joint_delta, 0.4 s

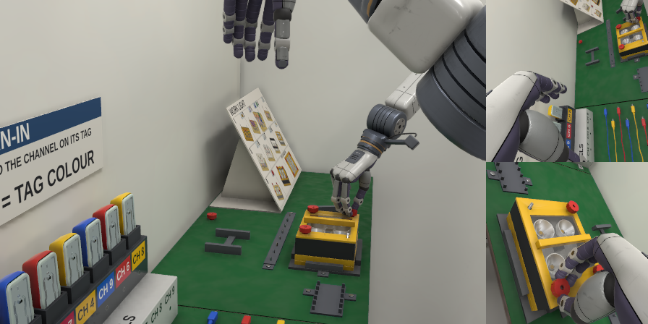R joints 27 87 -74 127 42 -20 17, 339 -295 90, 1 -1 -100, 73 69 0, 12, tips 8 30 123, 24 58 125, 6 58 125, -10 43 56, -22 42 51. L joints 76 68 -41 111 112 -91 -17, 442 269 478, 0 0 -100, -42 91 0, 96, tips 15 12 123, 21 -106 124, 4 -106 125, -13 -107 122, -28 -104 102. Torso joints 761. Base. Camera 307 1038 538, 20 -95 -25, -98 -22 2

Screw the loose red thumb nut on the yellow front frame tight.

R498501501503488499513488t519523492i497488496m499487494r500500500l500500500 L499503501502502501499500 B500500500
